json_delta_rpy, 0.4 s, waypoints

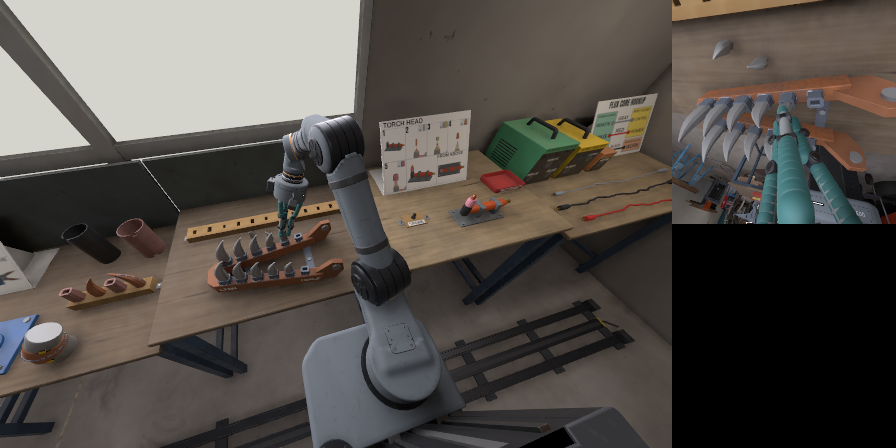R 534 191 115, -21 31 -93, 57 -73 -38, 15. Base. Camera 15 148 729, 62 -17 -76, -27 -96 0

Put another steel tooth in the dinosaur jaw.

{"arm": {"position": {"x": -0.2, "y": -0.6, "z": -8.4}, "rotation": {"roll": -0.4, "pitch": 0.1, "yaw": 0.0}, "grip": 0.00}, "base": {"forward": 0.0, "left": 0.1, "turn_left": 0.0}}
